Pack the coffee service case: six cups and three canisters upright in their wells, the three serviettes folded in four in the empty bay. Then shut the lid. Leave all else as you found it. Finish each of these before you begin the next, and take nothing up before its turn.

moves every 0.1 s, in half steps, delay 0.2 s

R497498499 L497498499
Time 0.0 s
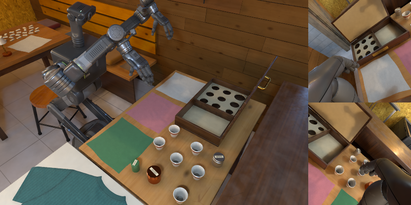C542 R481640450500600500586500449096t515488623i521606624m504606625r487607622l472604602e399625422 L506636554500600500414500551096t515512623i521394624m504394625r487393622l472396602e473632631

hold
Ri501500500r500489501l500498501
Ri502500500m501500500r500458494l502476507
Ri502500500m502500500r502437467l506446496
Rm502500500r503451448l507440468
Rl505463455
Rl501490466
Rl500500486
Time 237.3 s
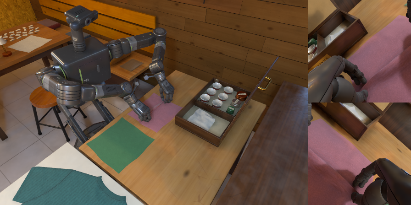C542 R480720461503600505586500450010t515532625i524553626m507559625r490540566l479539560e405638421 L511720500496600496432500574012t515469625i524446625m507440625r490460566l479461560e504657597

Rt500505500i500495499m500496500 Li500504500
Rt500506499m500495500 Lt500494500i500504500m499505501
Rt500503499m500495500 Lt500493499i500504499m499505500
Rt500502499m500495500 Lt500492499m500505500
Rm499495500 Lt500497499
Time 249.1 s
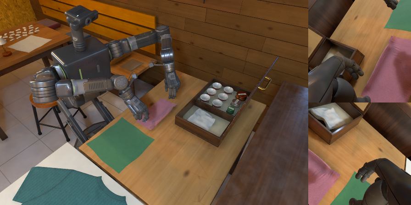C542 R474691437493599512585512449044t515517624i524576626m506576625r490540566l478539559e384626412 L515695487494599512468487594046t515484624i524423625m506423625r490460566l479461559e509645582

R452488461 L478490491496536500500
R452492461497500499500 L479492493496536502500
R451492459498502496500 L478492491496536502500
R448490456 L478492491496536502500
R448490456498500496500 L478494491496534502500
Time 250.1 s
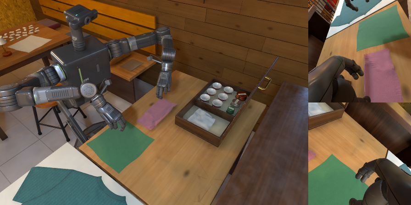C542 R448685415499600506585504448044t515517624i524576626m506576625r490540566l478539559e348630403 L504691481501600505531495595046t515484624i524423625m506423625r490460566l479461559e510647578

R459488466498500496500 L483496493496528502500
R464494471 L485498496498524501500
R468494475 L488498495498520501500
R473494477499500498500 L491498495498518501500
R477496480 L491500495498516501500
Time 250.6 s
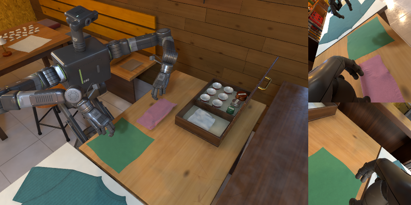C542 R438684406502600506585501448044t515517624i524576626m506576625r490540566l478539559e338633403 L500691479500600502551498586046t515484624i524423625m506423625r490460566l479461559e511648574

R480496485 L492498497498512501500
R484496490 L493498499499508498500
R488496493 L496498500499506498500
L496498500500504500500
L498498501
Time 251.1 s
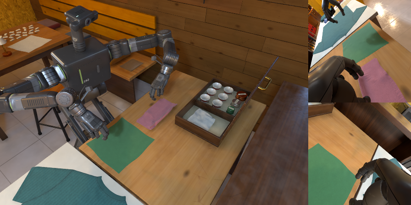C542 R433683401502600505586501448044t515517624i524576626m506576625r490540566l478539559e331636404 L498691478500600501562499579046t515484624i524423625m506423625r490460566l479461559e512648571

hold
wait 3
R499498503 L499498503
hold
hold
hold
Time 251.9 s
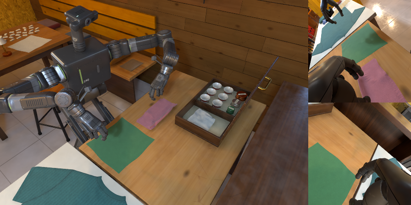C542 R432683401502600505585501448044t515517624i524576626m506576625r490540566l478539559e331636404 L498691478500600501563499578046t515484624i524423625m506423625r490460566l479461559e512648571

L500510500
L499522498
L499536494
L498544492498498501500e502510495
L500558491
L498564492497498499500
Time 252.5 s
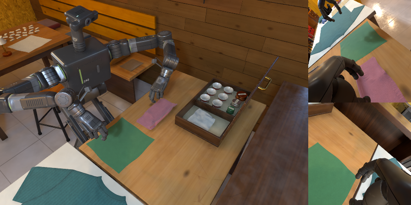C542 R432683401502600505585501448044t515517624i524576626m506576625r490540566l478539559e331636404 L498698477500600501563500578046t515484624i524423625m506423625r490460566l479461559e512651570

L498566492499498498500
L498560496
L499552498
L500546500
L500536500e501508493
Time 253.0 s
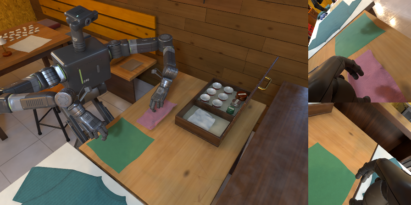C542 R432683401502600505585501448044t515517624i524576626m506576625r490540566l478539559e331636404 L498712475500600500562500579046t515484624i524423625m506423625r490460566l479461559e513655569

L498528501
L498518501
L498514501
L498506501
hold
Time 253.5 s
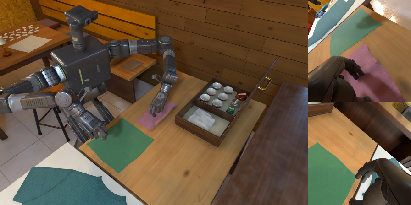C542 R432683401502600505585501448044t515517624i524576626m506576625r490540566l478539559e331636404 L498720475500600500562500579046t515484624i524423625m506423625r490460566l479461559e513658568

hold
Lt500497500i500503500m500502500
L499506503t500495500i500505500m500505500
hold
L499506503t500495500i500505500m500505500
Lt500495500i500505500m500505500
L498506501i500505500m500505500
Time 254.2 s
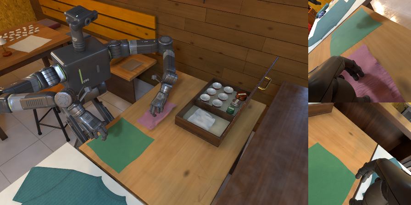C542 R432683401502600505585501448044t515517624i524576626m506576625r490540566l478539559e331636404 L498720474500600500562500579040t515482624i524427625m506427625r490460566l479461559e513659568

Lt500495500i500505500m500505500
Lt500495500i500505500m500505500
Lt500494500i500505500m500505500
Lt500494500i499505500m500505500
L499506503t500494500i499505500m500505500
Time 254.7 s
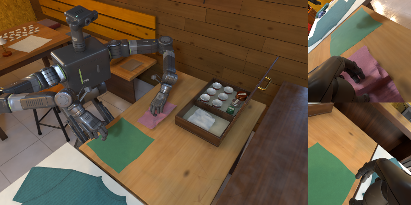C542 R432683401502600505585501448044t515517624i524576626m506576625r490540566l478539559e331636404 L498720474500600500561500579028t515478625i524434625m506435625r490460566l479461559e513658567

Lt500493500i500505500m500505500
Lt501493500i500505500m500505500
Lt501493499i500505500m500505500
L496506502t501492499i500505500m500505500
Lt500492499i500505500m500505500
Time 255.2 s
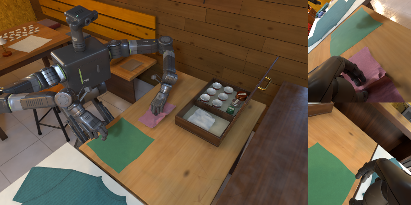C542 R432683401502600505585501448044t515517624i524576626m506576625r490540566l478539559e331636404 L498720474501600500561500579015t514471625i524441625m506442625r490460566l479461559e513658567

Lt500494500i500506500m500505500
Lt500494500i500506500m500505500
Lt501494500i500506499m500506500
Li500505498
L500508504t502486496i498507498m499506497r500500499l500500499
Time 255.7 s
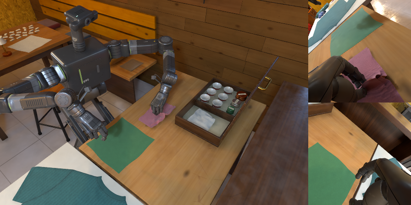C542 R432683401502600505585501448044t515517624i524576626m506576625r490540566l478539559e331636404 L498720474500600500562500579002t514465625i524448626m506448626r490460566l479461559e513658567

Lt503474490i496512495m498511493r500500497l500500497
Lt504467485i494515493m498515491
Lr500500497l501500497
Lr500500497
Li493513494r500500497l501499498
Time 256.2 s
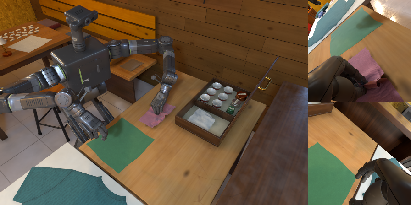C542 R432683401502600505585501448044t515517624i524576626m506576625r490540566l478539559e331636404 L498720474501600500562500579000t514462625i526452625m503452625r490460564l479461557e513658567

Lr500500497l500500498
Lr500500497l500500498
Ll500500498
Lr500499498l500499498
L497502504r500499498
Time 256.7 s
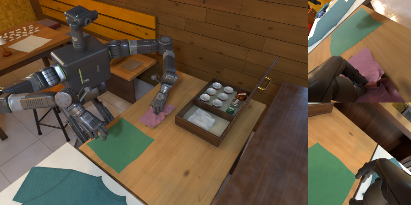C542 R432683401502600505585501448044t515517624i524576626m506576625r490540566l478539559e331636404 L498720474501600500561500579000t515462625i526453625m506451626r490460559l479460553e513658567

L497494504l500499499
L497484504r499499499l500499499
L499472503
L498458501r500499499
L498450501r500498499
L498440501
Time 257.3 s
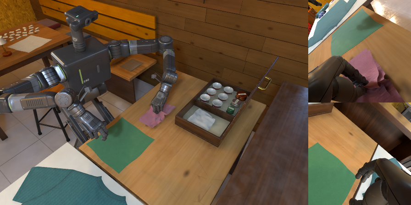C542 R432683401502600505585501448044t515517624i524576626m506576625r490540566l478539559e331636404 L498717474500600500562500579000t515462625i526453625m506451626r490459557l478458551e513657568

L499436503e498472501
L500432500
L500430500
L500430500
L501428502
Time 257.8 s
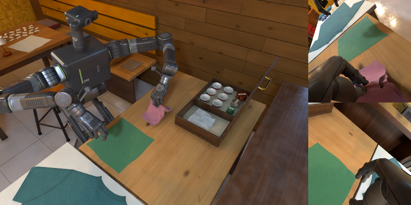C542 R432683401502600505585501448044t515517624i524576626m506576625r490540566l478539559e331636404 L498703474500600500562500579000t515462625i526453625m506451626r490457556l478458551e513652569

L503432501500498500500
L507434501500494500500e496472497
L512442501499484503500e495474504
L514450502497476504500e494480516
L517458503496470502500
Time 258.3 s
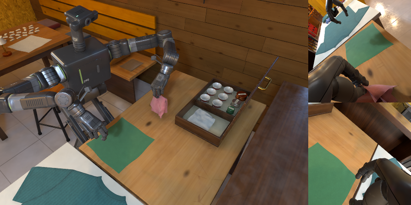C542 R432683401502600505585501448044t515517624i524576626m506576625r490540566l478539559e331636404 L499685474500600500559500581000t515462625i526453625m506451626r490457556l478458551e512645569

L519462502498472501500
L516468501498474501500
L516472501498476501500
L513476500498478501500
L513478500498480501500
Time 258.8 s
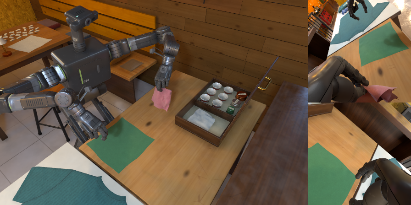C542 R432683401502600505585501448044t515517624i524576626m506576625r490540566l478539559e331636404 L504675474499600498539503592000t515462625i526453625m506452626r490457556l478458551e510642572

L510482502498484501500
L508482503497488499500
L507484501498490501500
L504488500498492501500
L503494501500494500500
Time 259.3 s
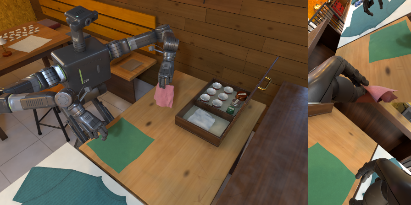C542 R432683401502600505585501448044t515517624i524576626m506576625r490540566l478539559e331636404 L507671474499600496525504597000t515462625i526453625m506452626r490457556l478458551e510641574

hold
hold
hold
hold
hold
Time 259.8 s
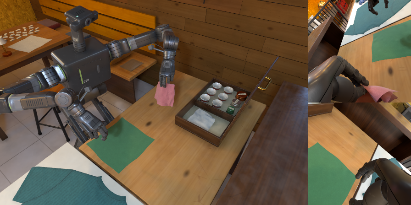C542 R432683401502600505585501448044t515517624i524576626m506576625r490540566l478539559e331636404 L508670474498600496521505598000t515462625i527453625m506452626r490457556l478458551e510640574

hold
hold
hold
hold
hold
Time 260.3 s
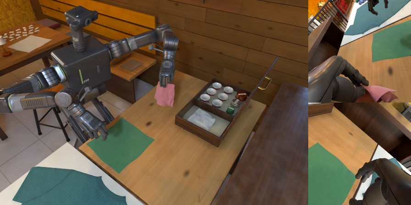C542 R432683401502600505585501448044t515517624i524576626m506576625r490540566l478539559e331636404 L508670474498600496521505598000t515462625i527453625m506452626r490457556l478458551e510640574

L503496501500496500500
L508494498498492501500
L513492496497488499500
L518492496497486499500
L522490494497482499500e496488502
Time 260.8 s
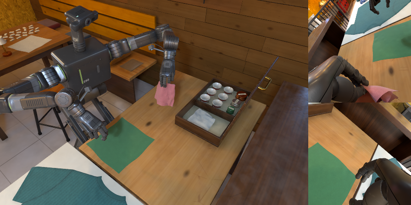C542 R432683401502600505585501448044t515517624i524576626m506576625r490540566l478539559e331636404 L509669473498600495518505598000t516462625i527452625m506452626r490457556l478458551e510640574

L527488491497480499500
L531486491497476499500
L535488490497472499500
L537488489495470498500
L537488489495470498500
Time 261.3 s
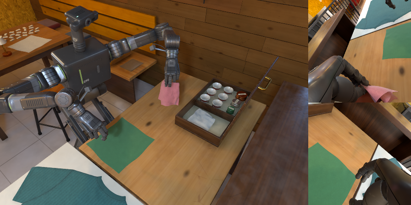C542 R432683401502600505585501448044t515517624i524576626m506576625r490540566l478539559e331636404 L516667471500600493501507600000t516462625i527452625m506452625r490457556l478458551e509638574

L538490491495470498500
L537492489496470497500
L537492489497470499500
L537494489496470500500
L540496487495470498500e497484486
